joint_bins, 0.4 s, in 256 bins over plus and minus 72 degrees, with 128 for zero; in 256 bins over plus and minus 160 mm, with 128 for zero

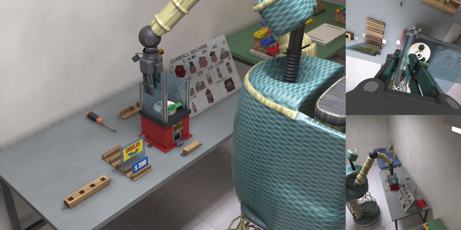R joints 150 3 28 113 -25 -44 45, 638 -18 278, -1 -2 -100, -6 -100 2, 24. Torso joints 596. Base. Camera -442 1127 1191, 54 -64 -55, -76 -65 0

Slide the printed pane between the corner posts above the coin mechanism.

132 130 132 126 129 120 125 114 128 128 128 128
